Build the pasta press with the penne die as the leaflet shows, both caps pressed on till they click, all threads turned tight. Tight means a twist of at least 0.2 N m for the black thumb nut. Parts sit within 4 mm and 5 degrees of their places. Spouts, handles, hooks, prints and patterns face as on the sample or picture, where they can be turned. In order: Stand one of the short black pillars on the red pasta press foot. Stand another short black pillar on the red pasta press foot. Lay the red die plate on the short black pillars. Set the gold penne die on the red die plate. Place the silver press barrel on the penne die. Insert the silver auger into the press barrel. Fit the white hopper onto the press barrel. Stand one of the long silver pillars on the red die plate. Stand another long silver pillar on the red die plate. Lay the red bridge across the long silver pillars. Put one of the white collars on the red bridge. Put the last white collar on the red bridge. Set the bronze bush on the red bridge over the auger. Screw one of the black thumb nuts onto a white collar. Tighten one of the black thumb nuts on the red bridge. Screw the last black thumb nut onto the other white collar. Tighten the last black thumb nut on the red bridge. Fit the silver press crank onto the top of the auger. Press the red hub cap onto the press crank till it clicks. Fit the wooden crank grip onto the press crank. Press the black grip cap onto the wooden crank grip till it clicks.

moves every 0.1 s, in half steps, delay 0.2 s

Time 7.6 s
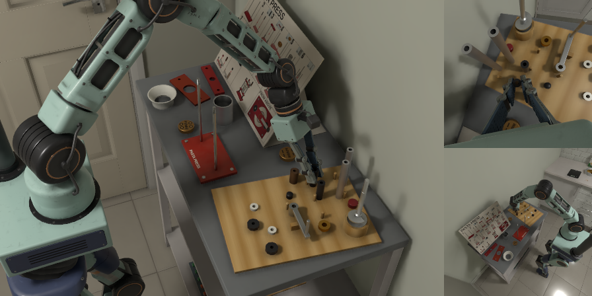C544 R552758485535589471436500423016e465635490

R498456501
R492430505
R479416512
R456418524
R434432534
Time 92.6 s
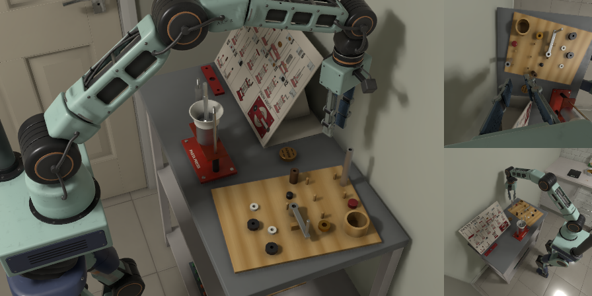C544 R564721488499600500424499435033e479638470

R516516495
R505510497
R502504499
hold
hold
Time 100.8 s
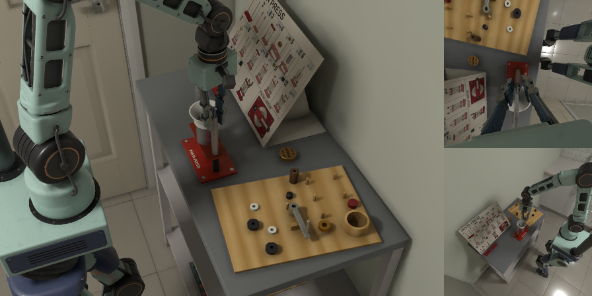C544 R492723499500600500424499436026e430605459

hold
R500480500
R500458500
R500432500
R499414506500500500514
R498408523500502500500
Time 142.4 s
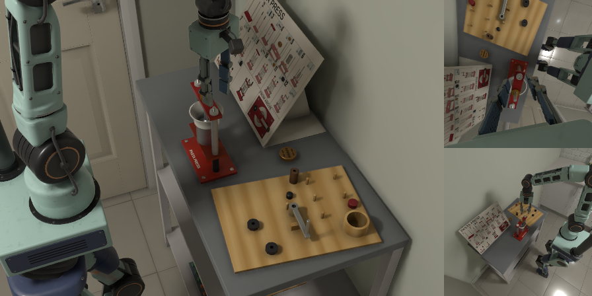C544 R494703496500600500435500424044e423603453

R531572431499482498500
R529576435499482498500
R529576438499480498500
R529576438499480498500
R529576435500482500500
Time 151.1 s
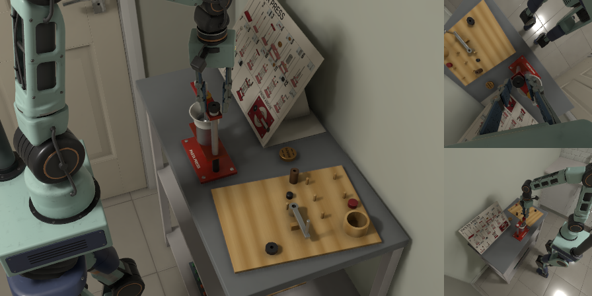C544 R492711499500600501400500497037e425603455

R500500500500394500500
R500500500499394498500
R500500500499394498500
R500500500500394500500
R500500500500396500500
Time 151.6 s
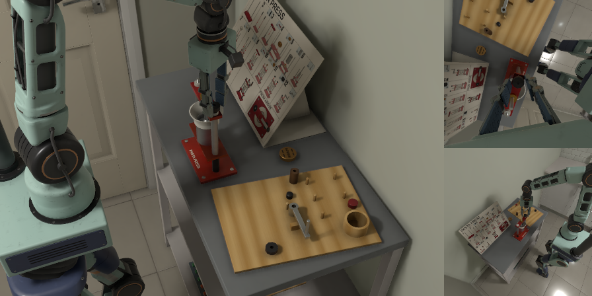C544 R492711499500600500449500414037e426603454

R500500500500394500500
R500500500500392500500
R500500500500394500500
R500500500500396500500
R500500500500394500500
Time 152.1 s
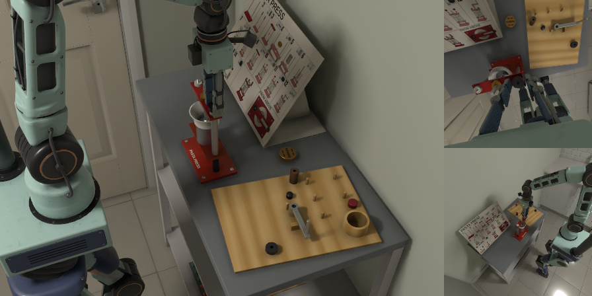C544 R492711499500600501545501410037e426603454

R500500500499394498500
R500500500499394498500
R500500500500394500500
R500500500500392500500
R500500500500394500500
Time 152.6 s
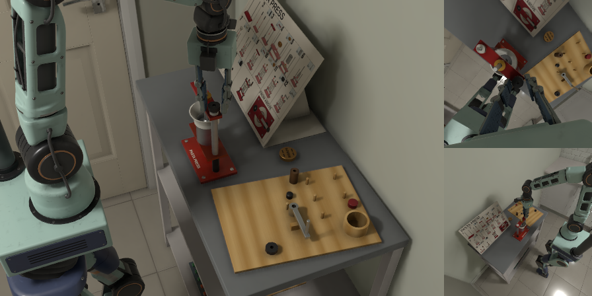C544 R492711499500600501599500489037e426603454

R500500500499394498500
R500500500499394498500
R500500500500394500500
R500500500500394500500
R500500500500394500500
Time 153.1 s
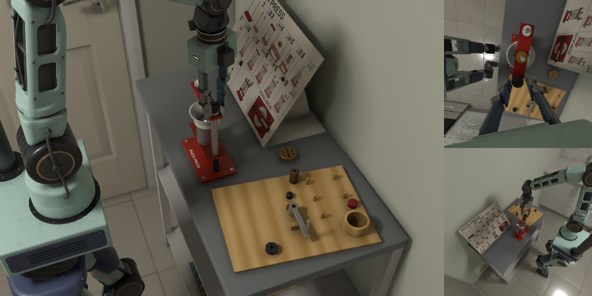C544 R492711499500600500562500578037e426603453

R500500500500402500479
R500500500500436500500
R500500500500476500500
hold
hold
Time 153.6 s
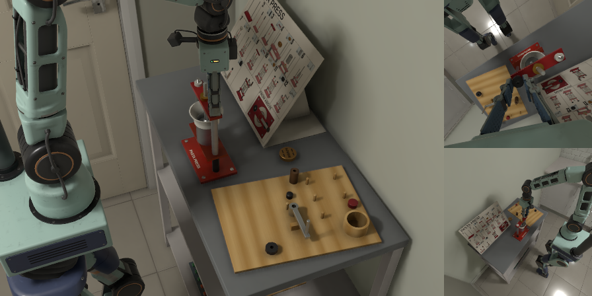C544 R492711499499600500489500599027e427603453

hold
hold
R500500500500544500500
R500500500500590500500
R500500500500606500500
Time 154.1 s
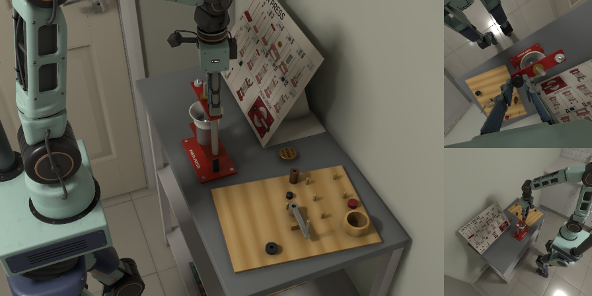C544 R492711499499600500492500600026e427603453

R500500500500604500500
R500500500500606500500
R500500500500606500500
R501500502500608500500
R501500502500608500500
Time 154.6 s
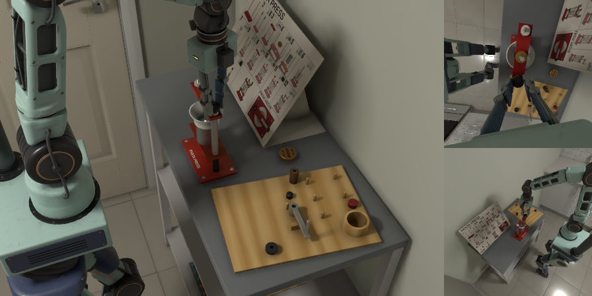C544 R492711499500600500579500562026e426603453

R501500502500606500500
R501500502500608500500
R501500502500608500500
R503500501500606500500
R503500501500606500500
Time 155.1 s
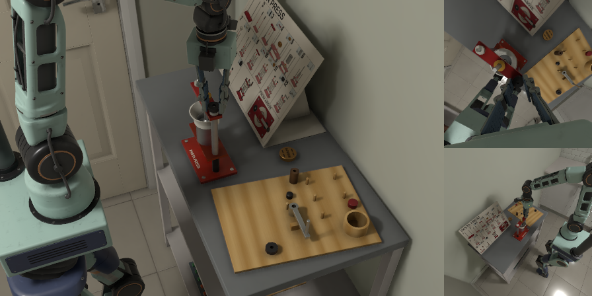C544 R491711499500600500594500466026e426603454

R503500501500608500500
R503500501500608500500
R503500501500608500500
R503500501500606500500
R503500501502608499500
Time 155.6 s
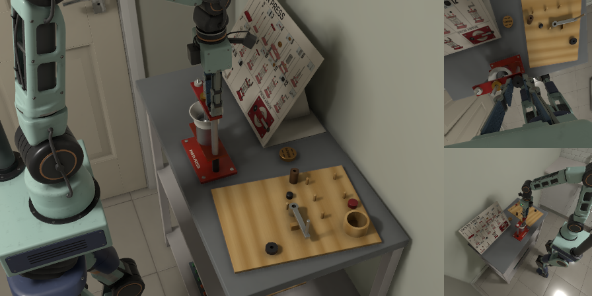C544 R491711499500600500522500402026e426603454

R503500501502606499500
R503500501500606500500
R502500499502606499500
R502500499502606499500
R502500499500606500500
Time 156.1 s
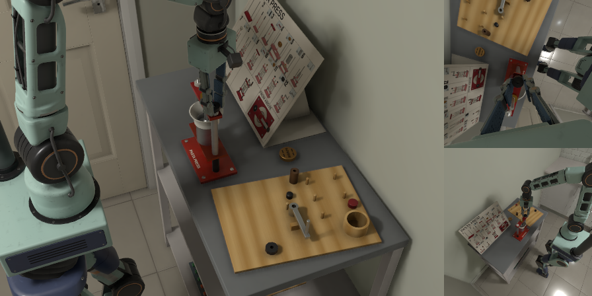C544 R491711499500600500429500430026e426603455

R502500499500608500500
R502500499500608500500
R502500499500606500500
R502500499500606500500
R502500499500600500510
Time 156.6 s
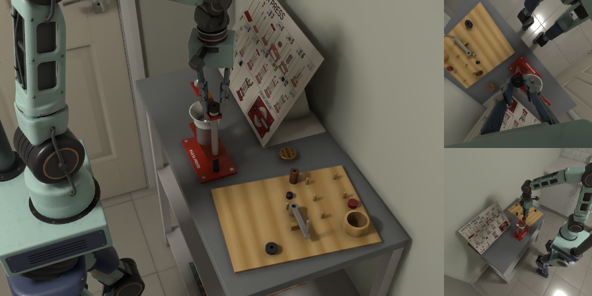C544 R492711499499600500403499522026e426603455

R502500499500560500500
R502500499500512500500
R502500499500456500500
R502500499500414500500
R502500499500394500500
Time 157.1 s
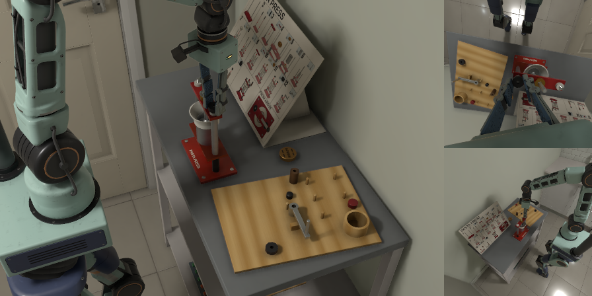C544 R492711499499600500426499567026e426603455

R496500501500390500500
R498500501500394500500
R500500500500396500500
R500502500500394500500
R498500501500394500500
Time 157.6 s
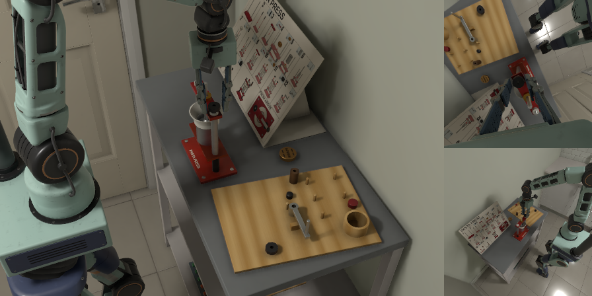C544 R492711499500600500403500476037e426603455

R500500500500396500500
R500500500500396500500
R500500500500394500500
R500500500500394500500
R500500500500394500500
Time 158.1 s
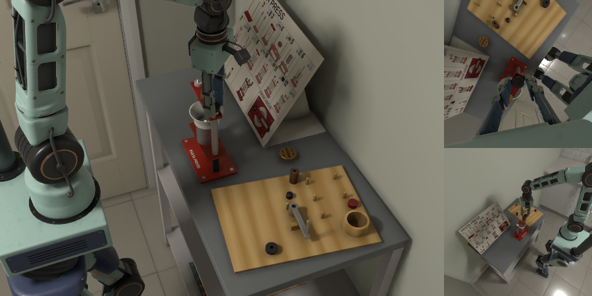C544 R492711499500600500468500405037e426603454

R500500500500392500500
R500500500500392500500
R500500500500394500500
R500500500500394500500
R500500500500396500500
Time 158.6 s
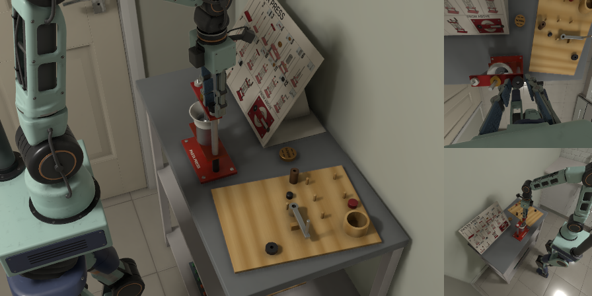C544 R492711499500600501563501422037e426603454

R500500500500394500500
R500500500499394498500
R500500500499394498500
R500500500500394500500
R502500499500394500500
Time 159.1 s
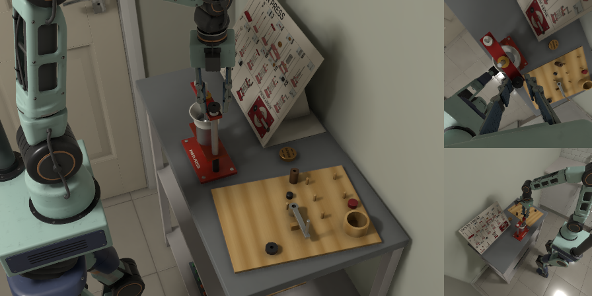C544 R492711499500600500599500511037e426603454

R500500500500392500500
R499500498500396500500
R500500500500394500500
R500500500500392500500
R500500500500400500479
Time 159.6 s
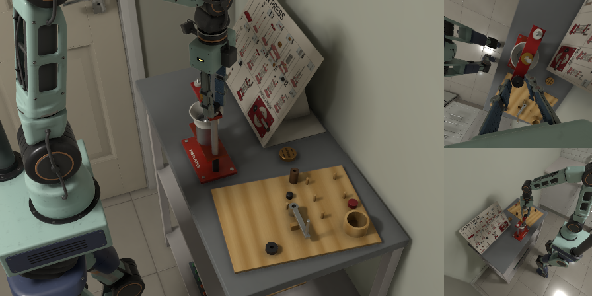C544 R492711499499600501545500589037e427603453

R500500500500436500500
R500500500500474500500
hold
hold
R500500500500544500500
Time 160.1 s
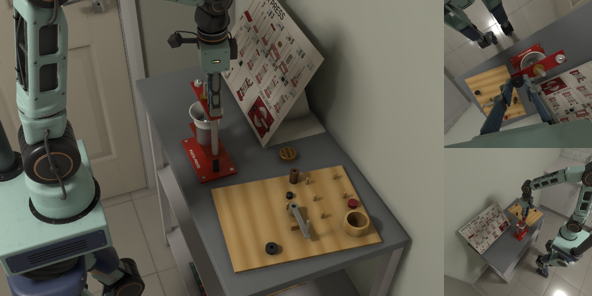C544 R492711499499600500486500599028e427603453

R500500500500590500500
R500500500500604500500
R500500500500606500500
R500500500500608500500
R500500500500606500500
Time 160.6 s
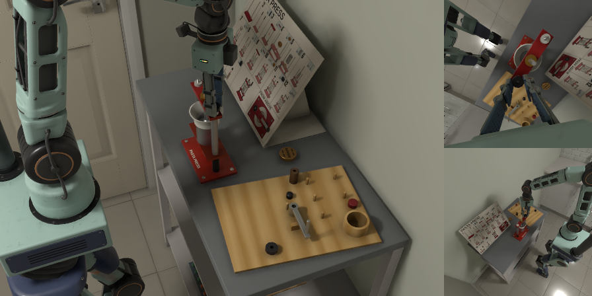C544 R492711499499600500547500588028e427603453

R501500502500606500500
R501500502500606500500
R501500502500606500500
R501500502500608500500
R501500502500606500500
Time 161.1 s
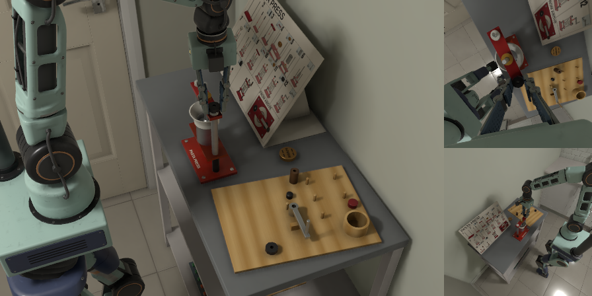C544 R492711499500600501600500507028e426603453

R503500501500608500500
R503500501500606500500
R503500501500608500500
R503500501500608500500
R503500501501608502500
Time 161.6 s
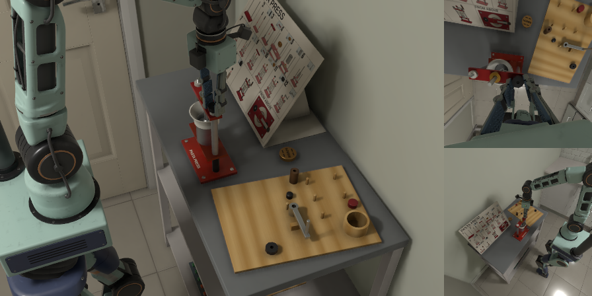C544 R491711499500600500560500420028e426603454

R503500501501606502500
R503500501500606500500
R503500501500608500500
R504500499500608500500
R503500498502608499500
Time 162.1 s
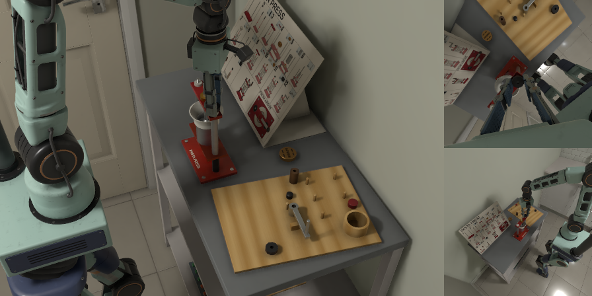C544 R491711499500600500464500407028e426603454

R503500498502606499500
R503500498500606500500
R502500499500606500500
R502500499502606499500
R502500499500608500500
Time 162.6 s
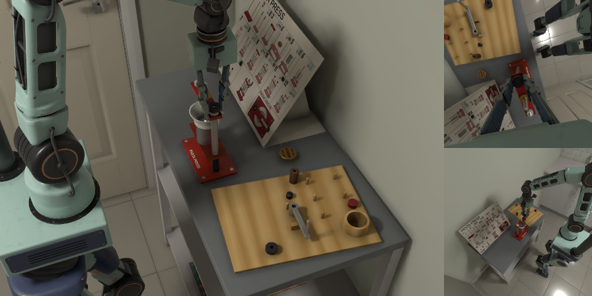C544 R492711499500600500402500480028e426603455

R502500499500606500500
R502500499500600500510
R502500499500560500509
R502500499500512500500
R500500500500456500500
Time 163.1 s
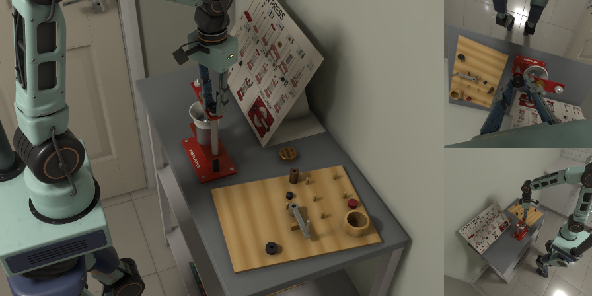C544 R492712499499600500426499568029e426603455

R500498500500414500500
R502498499501396497500
R500500500500394500500
R497500499500394500500
R500502500500394500500
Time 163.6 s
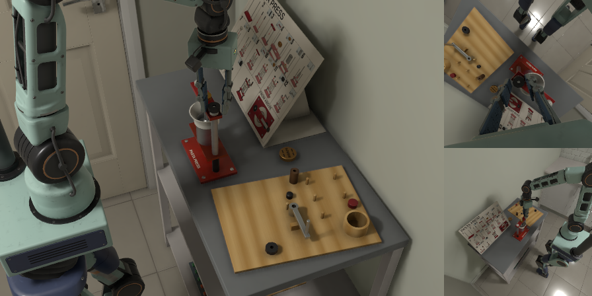C544 R492711499500600500401500514037e426603455

R500500500500394500500
R500500500500396500500
R500500500500394500500
R500500500500392500500
R500500500500392500500
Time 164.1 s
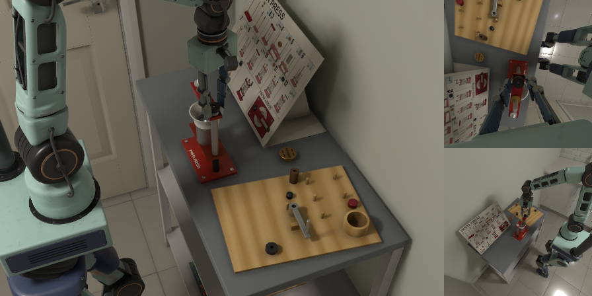C544 R492712499500600500435500424037e426603454

R500500500500392500500
R500500500500394500500
R500500500500394500500
R500500500500394500500
R500500500500392500500
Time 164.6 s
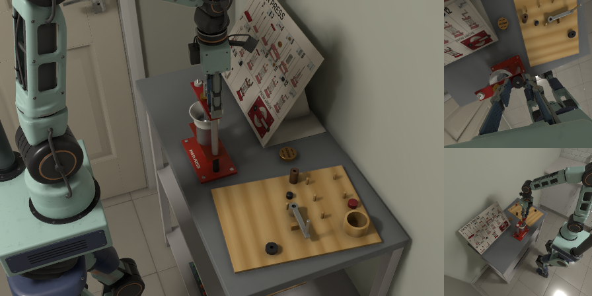C544 R492712499500600500529500404037e426603454

R500500500500394500500
R500500500500394500500
R500500500500394500500
R500500500499392498500
R500500500499394498500
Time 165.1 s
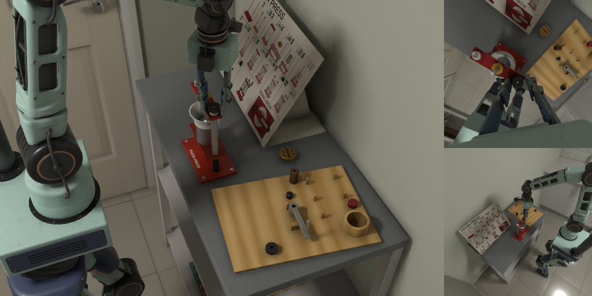C544 R492712499499600501596501473037e427603454

R500500500500394500500
R500500500500394500500
R500500500500396500500
R500500500500396500500
R500500500500394500500
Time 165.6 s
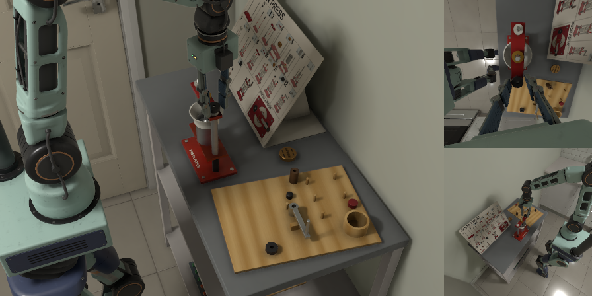C544 R492712499500600500574500567037e427603453

R500500500500394500500
R500500500500402500479
R500500500500436500500
R500500500500476500500
R500500500500494500500
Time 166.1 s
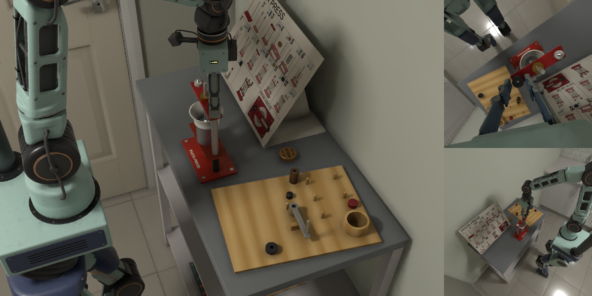C544 R492711499500600500490500600034e427603453

hold
hold
hold
hold
R500500500500544500500
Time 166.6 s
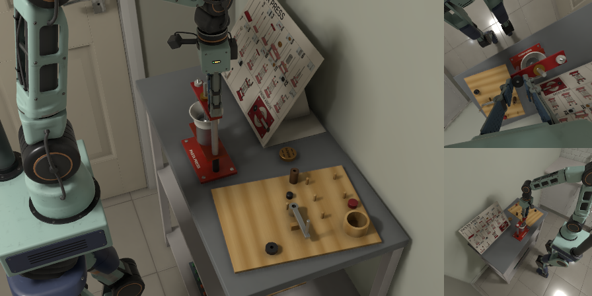C544 R492712499500600500485500599028e427603453

R500500500500590500500
R500500500500606500500
R500500500500606500500
R500500500500606500500
R498500501500608500500
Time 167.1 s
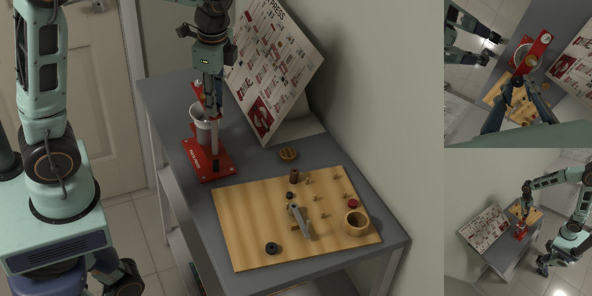C544 R492712499500600500545500589028e427603453

R501500502500604500500
R501500502500606500500
R501500502500606500500
R501500502500608500500
R502500503500608500500
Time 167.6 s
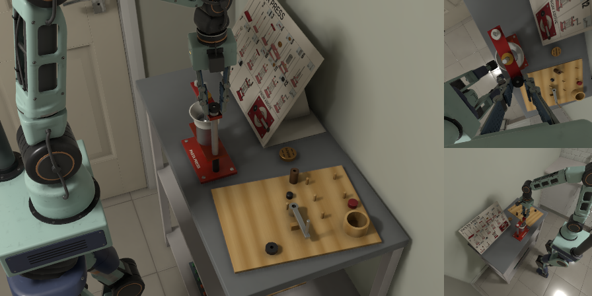C544 R492712499500600500600500509028e427603453

R502500503500608500500
R504500502500606500500
R504500502500606500500
R504500502500608500500
R504500502502606499500
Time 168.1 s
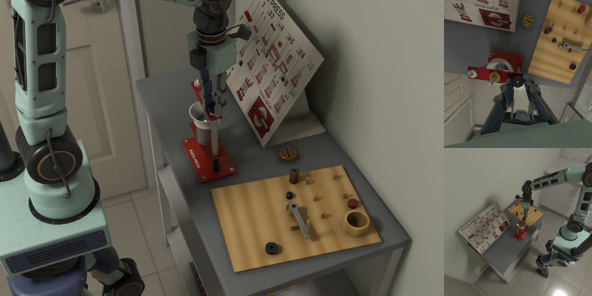C544 R491712499500600500561500421028e426603454

R506502501502608499500
R504502499500608500500
R504502499500606500500
R504502499502604499500
R500500500500492500500
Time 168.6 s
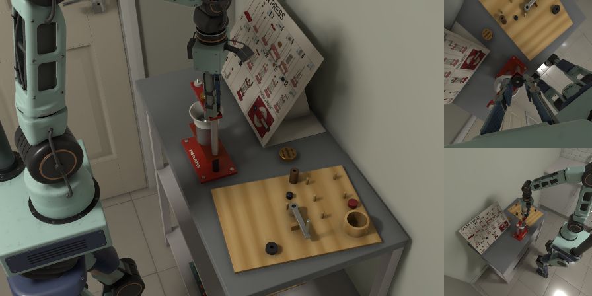C544 R491712499499600500467500406028e426603454

hold
hold
hold
hold
R502500499500522500500
R502500499500544500500
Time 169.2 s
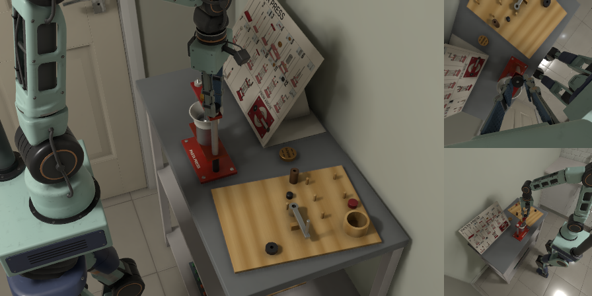C544 R491712499500600500460500408028e426603454

R500500500500536500500
hold
hold
R500500500500504500511
hold
